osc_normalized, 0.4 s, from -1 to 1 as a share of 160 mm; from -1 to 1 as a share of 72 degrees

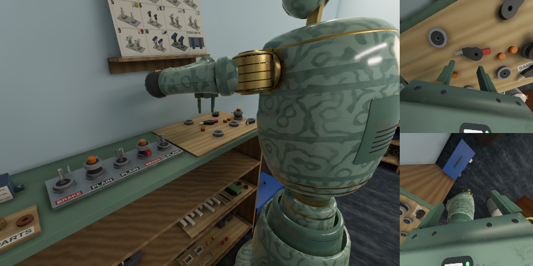R 410 -377 177, 0 0 -100, -38 -93 0, 110. L 497 153 93, 10 -4 -99, -39 -92 0, 52. Base. Camera -303 610 371, 81 -43 -40, -47 -88 -2

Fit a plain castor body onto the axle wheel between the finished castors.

[0.000, 0.000, 0.000, 0.000, 0.000, 0.000, -1.00, 0.239, -0.501, -0.114, 0.031, 0.052, -0.077, 0.06, 0.000, 0.000, 0.000]
